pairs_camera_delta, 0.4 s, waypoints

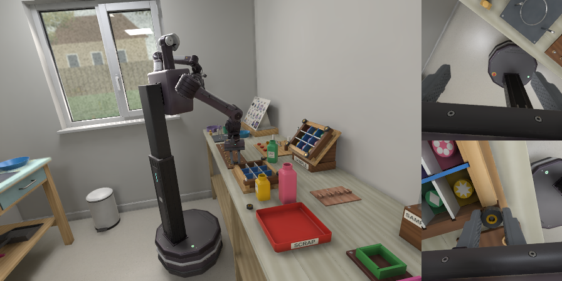R 141 117 1195, 10 95 29, -99 7 12, 28. L -98 -407 1839, 10 95 29, 62 17 -76, 110. Base. Camera 552, -10 -95 -30

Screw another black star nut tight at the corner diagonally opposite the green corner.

R: position x=+0 y=+0 z=+1 rotation rx=+5.3 ry=+50.6 rz=+15.7 grip=-11 | L: position x=+0 y=+0 z=+0 rotation rx=+0.0 ry=+0.0 rz=-0.1 | base forward=+0 left=+0 turn_left=+0.0
